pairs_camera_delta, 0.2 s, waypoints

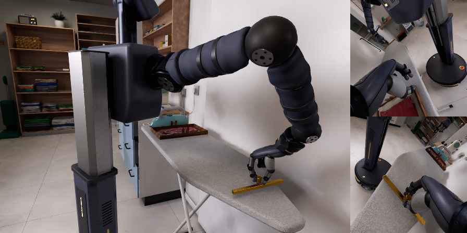R 285 211 687, -3 97 23, -64 -19 74, 12, tips 15 33 124, 24 59 125, 5 62 125, -10 41 57, -22 41 51. L -149 -30 1180, -3 97 23, -40 -22 89, 21, tips 15 -29 124, 24 -65 125, 7 -65 125, -10 -41 66, -21 -39 60. Base. Camera 1289, 3 -97 -23

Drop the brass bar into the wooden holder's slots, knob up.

R: position x=-2 y=-10 z=+2 grip=-12 thumb thumb_x=+3 thumb_y=+24 thumb_z=-9 index index_x=-2 index_y=-13 index_z=-5 middle middle_x=+0 middle_y=-11 middle_z=-5 ring ring_x=-1 ring_y=+2 ring_z=-1 little little_x=+0 little_y=+1 little_z=-1 | L: position x=-1 y=+0 z=+0 grip=-1 thumb thumb_x=+0 thumb_y=+0 thumb_z=+0 index index_x=+0 index_y=+0 index_z=+0 middle middle_x=+0 middle_y=-1 middle_z=+0 ring ring_x=+0 ring_y=+0 ring_z=+0 little little_x=+0 little_y=+0 little_z=-1 | base forward=+0 left=+0 turn_left=+0.0
